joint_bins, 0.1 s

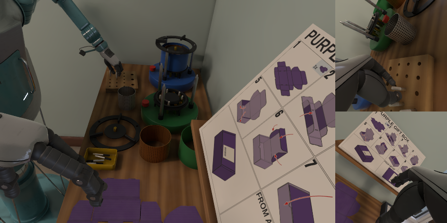R joints 105 77 -64 106 -105 75 -151, 523 -408 445, 29 0 -96, 96 0 29, 96, tips 15 -12 123, 21 106 124, 4 106 125. L joints 70 106 -106 122 24 -17 34, 329 485 67, 11 27 -96, -92 39 0, 8, tips 15 -31 124, 15 -63 125, 7 -44 74. Torso joints 305. Base. Camera 654 -555 710, -3 78 -63, 99 12 10

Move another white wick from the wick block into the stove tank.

128 128 128 128 128 128 128 255 128 128 128 128 128 128 128 128 128 128 128 128 128 128 128 128 6 128 126 128 128 130 128 128 128 128 128 128 128 128
